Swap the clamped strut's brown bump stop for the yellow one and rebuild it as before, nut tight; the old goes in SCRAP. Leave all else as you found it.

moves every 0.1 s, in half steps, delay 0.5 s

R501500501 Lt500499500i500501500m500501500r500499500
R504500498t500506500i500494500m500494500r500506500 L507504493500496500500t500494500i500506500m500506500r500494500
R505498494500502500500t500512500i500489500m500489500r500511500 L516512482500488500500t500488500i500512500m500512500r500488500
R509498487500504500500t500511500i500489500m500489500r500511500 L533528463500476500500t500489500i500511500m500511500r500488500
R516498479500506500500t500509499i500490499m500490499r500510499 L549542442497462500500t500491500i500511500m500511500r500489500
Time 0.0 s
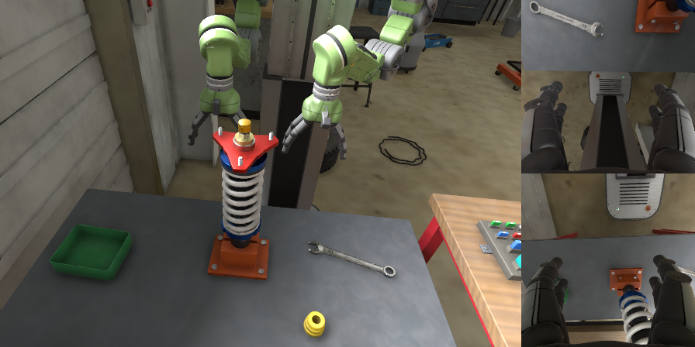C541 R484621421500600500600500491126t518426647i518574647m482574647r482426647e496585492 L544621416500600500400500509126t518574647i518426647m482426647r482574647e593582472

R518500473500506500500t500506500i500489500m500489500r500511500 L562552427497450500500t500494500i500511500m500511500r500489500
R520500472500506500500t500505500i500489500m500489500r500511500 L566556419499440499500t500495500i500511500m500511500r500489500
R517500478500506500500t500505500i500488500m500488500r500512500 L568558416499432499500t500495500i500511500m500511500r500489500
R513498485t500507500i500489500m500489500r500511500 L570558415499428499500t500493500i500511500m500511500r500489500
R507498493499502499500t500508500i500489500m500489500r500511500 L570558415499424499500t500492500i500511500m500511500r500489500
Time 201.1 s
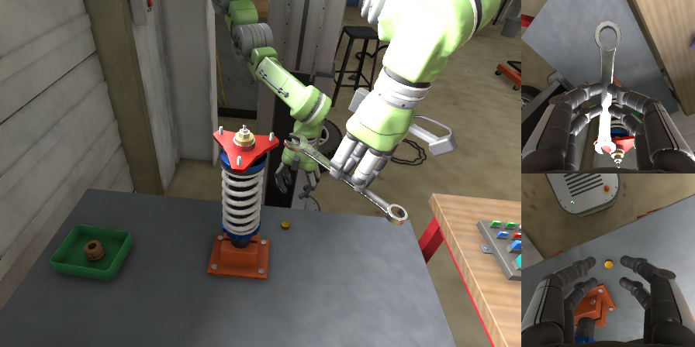C541 R536651410500600500590500456034t518475646i518526647m482525646r482475647e502578479 L549585345488599510434499425004t518505644i518486646m482485645r482508645e573536415

L541606541500486500500
L534608540498486496500
L529610539497486495500
L522612538497488495500
L518612537497488492500
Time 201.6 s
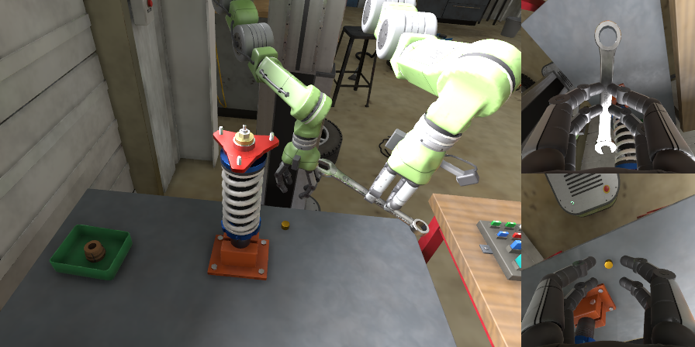C541 R536651410500600500590500456034t518475646i518526647m482525646r482475647e502578479 L565605353483598510446500416004t518505644i518486646m482485645r482508645e581553424

L515612534495490490500
L513612533494492489500
L509612532493492486500
L505608528493494483500
L501594520493496486500
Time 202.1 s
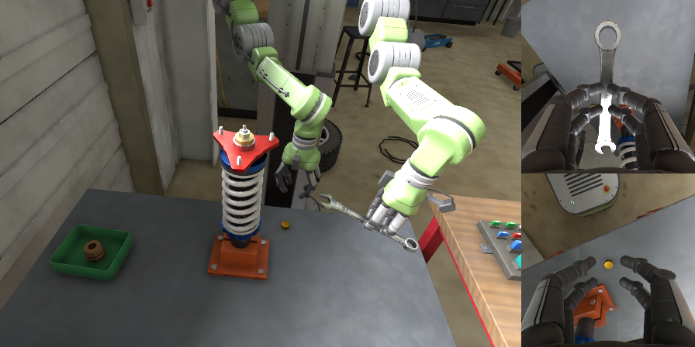C541 R536651410500600500590500456034t518475646i518526647m482525646r482475647e502578479 L574634363485599507457500410004t518505644i518486646m482485645r482508645e585572436

L499578513495498490500
L499558507497500495500
L499540501
L500522500
L499510501
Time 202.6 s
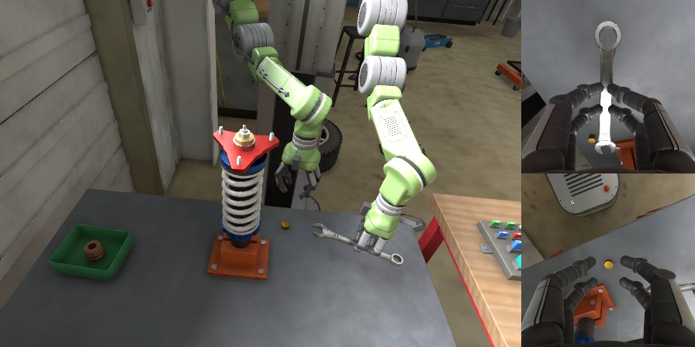C541 R536651410500600500590500456034t518475646i518526647m482525646r482475647e502578479 L578667371497600502465501406004t518505644i518486646m482485645r482508645e584584445

L499504504
hold
hold
L500498500500500500500
hold
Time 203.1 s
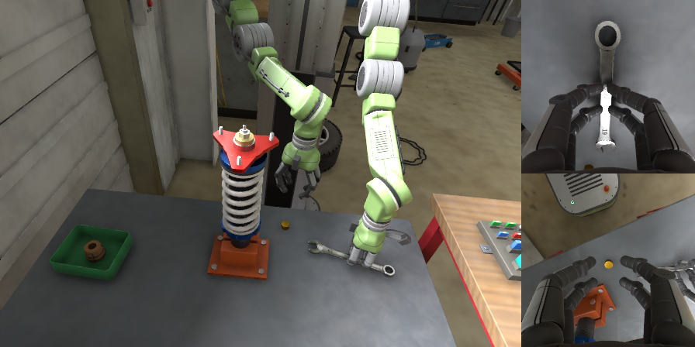C541 R536651410500600500590500456034t518475646i518526647m482525646r482475647e502578479 L578679372501600500465500406004t518505644i518486645m482485645r482508645e583584442

hold
L500498503
hold
L500496503500500500500
hold
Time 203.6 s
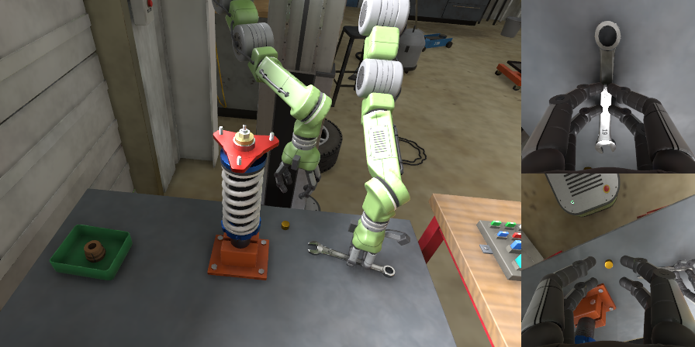C541 R536651410500600500590500456034t518475646i518526647m482525646r482475647e502578478 L578679372502600499465500406004t518505644i518486646m482485645r482508645e583584442

hold
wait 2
R496508496 L499498504500500503500
R492520488 L498502506t500485491i500530483m500528485r500473483
R486536474 L498502506500500503500t500503499i500510495m500509496r500495495
R481548462 L499502504t500519502i500490500m500491501r500516501
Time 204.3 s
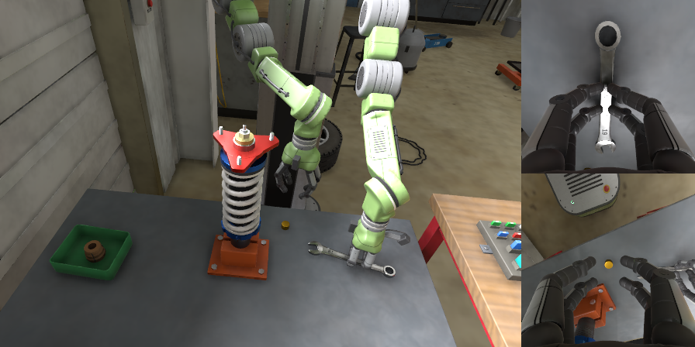C541 R536651410500600500590500456034t518475646i518526647m482525646r482475647e502578479 L578679371502600499465500406004t518506644i518486646m482485645r482508645e583584442

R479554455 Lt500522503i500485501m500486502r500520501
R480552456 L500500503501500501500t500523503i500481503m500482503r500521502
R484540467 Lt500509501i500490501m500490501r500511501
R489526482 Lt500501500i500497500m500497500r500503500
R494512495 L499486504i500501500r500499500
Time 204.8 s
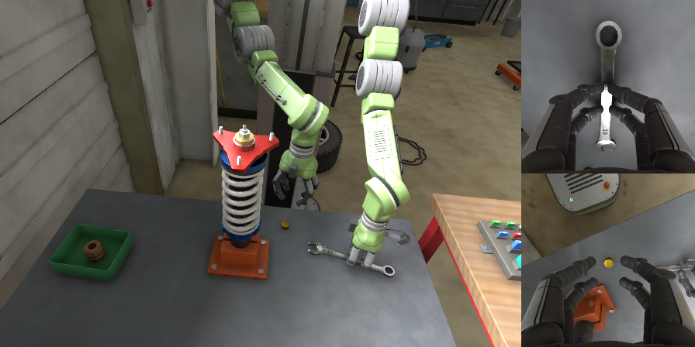C541 R533658405500600500590500456034t518475646i518526647m482525646r482475647e503579473 L578679372501600499465499406007t518510644i518487644m482486644r482511644e583584443

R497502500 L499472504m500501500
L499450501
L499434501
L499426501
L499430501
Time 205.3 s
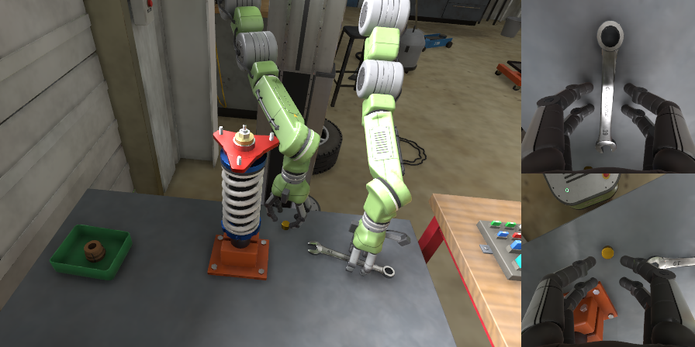C541 R530668397500600501590500456034t518475646i518526647m482525646r482475647e504579465 L578678372500600500465500406042t518529646i518471646m482471646r482529646e583584443

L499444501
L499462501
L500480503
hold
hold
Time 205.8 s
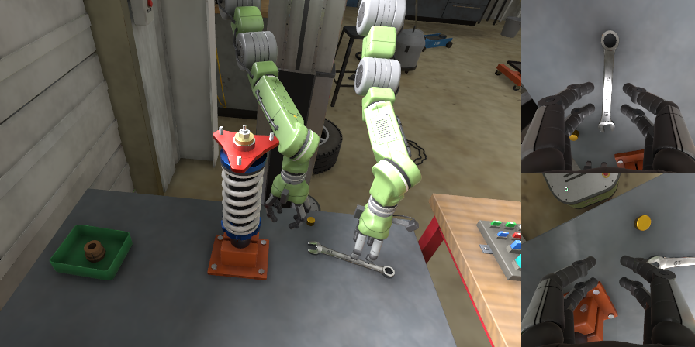C541 R530668397500600500590500456034t518475646i518526647m482525646r482475647e504579465 L578663372500600499465499406041t518528646i518472646m482472646r482528646e584584448

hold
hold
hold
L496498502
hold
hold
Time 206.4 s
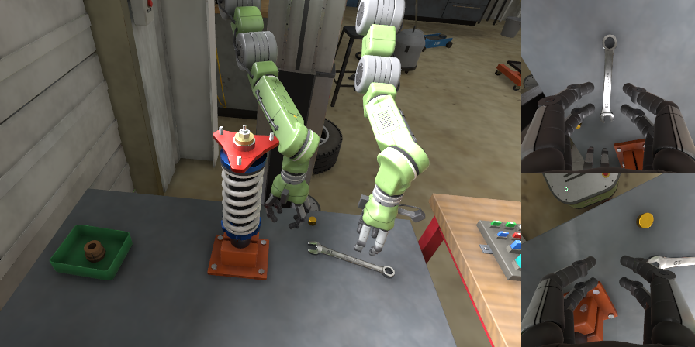C541 R530668397500600500590500456034t518475646i518526647m482525646r482475647e504579465 L578658372500600500465500406041t518528646i518472646m482472646r482528646e584584449

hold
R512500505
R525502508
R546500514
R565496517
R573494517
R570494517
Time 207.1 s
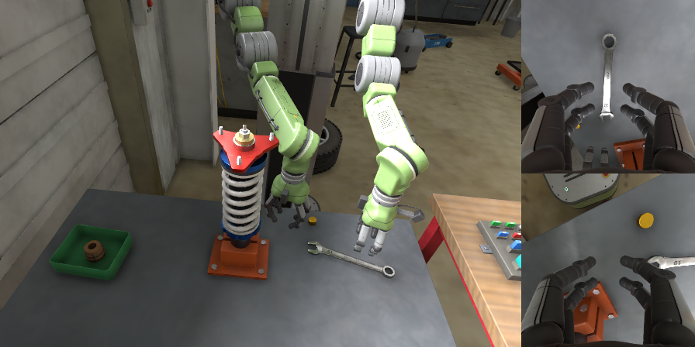C541 R530668397500600500590500456034t518475646i518526647m482525646r482475647e504579465 L578658372500600500465500406041t518528646i518472646m482472646r482528646e583584449

R552500514
R533502508
R516502503
hold
hold
